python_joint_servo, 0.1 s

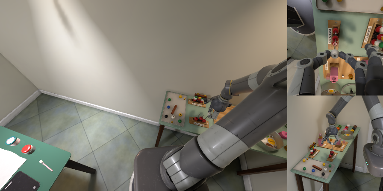R joints 68 35 23 111 -33 45 -20, 396 -382 151, 0 0 -100, 92 -38 0, 22, tips 0 -24 176, 30 96 176, 0 21 177, -30 95 176. Torso joints 892. Base. Camera 15 149 895, 62 -6 -78, -10 -100 0
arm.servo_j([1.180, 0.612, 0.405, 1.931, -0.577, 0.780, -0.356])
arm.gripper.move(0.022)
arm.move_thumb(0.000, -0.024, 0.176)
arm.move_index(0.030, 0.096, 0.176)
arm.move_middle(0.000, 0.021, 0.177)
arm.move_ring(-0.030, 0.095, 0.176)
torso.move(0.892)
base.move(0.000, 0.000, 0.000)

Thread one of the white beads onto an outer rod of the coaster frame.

arm.servo_j([1.161, 0.622, 0.389, 1.930, -0.590, 0.770, -0.334])
arm.gripper.move(0.007)
arm.move_thumb(0.000, -0.015, 0.173)
arm.move_middle(0.000, 0.007, 0.173)
arm.move_ring(-0.030, 0.096, 0.176)
